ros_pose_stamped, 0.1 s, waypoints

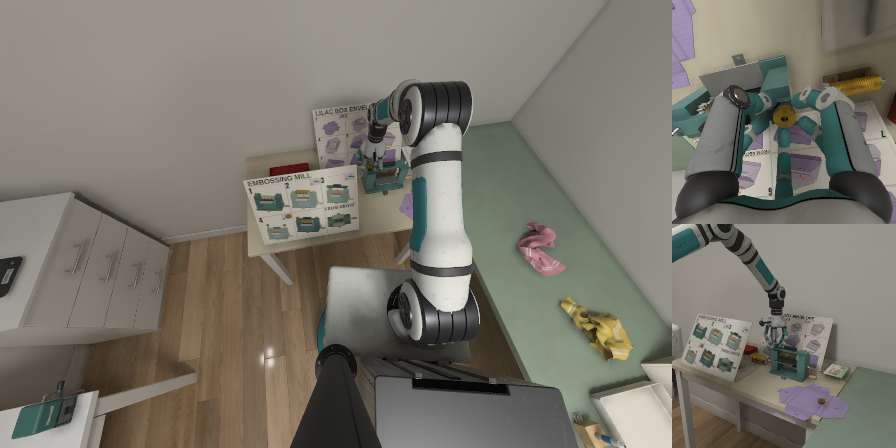R 680 81 154, 0 0 -100, 79 61 0, 39, tips 0 -28 146, 26 -8 146, 16 22 146, -16 23 146, -26 -9 146. Base. Camera 6 191 921, 44 3 -90, 6 -100 0
pose: {position: {x: 0.6803, y: 0.0809, z: 0.1538}, orientation: {x: -0.443, y: -0.897, z: 0.002, w: 0.002}}
gripper: {position: 0.0394}
thumb: {thumb_x: 0.0000, thumb_y: -0.0278, thumb_z: 0.1462}
index: {index_x: 0.0265, index_y: -0.0082, index_z: 0.1463}
middle: {middle_x: 0.0160, middle_y: 0.0221, middle_z: 0.1464}
ring: {ring_x: -0.0164, ring_y: 0.0226, ring_z: 0.1459}
little: {little_x: -0.0261, little_y: -0.0087, little_z: 0.1462}
base: {forward: 0.0000, left: 0.0000, turn_left: 0.000}

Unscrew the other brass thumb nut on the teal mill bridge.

pose: {position: {x: 0.6800, y: 0.0815, z: 0.1533}, orientation: {x: -0.616, y: -0.788, z: 0.002, w: 0.002}}
gripper: {position: 0.0387}
thumb: {thumb_x: 0.0000, thumb_y: -0.0268, thumb_z: 0.1462}
index: {index_x: 0.0255, index_y: -0.0082, index_z: 0.1463}
middle: {middle_x: 0.0150, middle_y: 0.0212, middle_z: 0.1464}
ring: {ring_x: -0.0169, ring_y: 0.0225, ring_z: 0.1456}
little: {little_x: -0.0257, little_y: -0.0087, little_z: 0.1455}
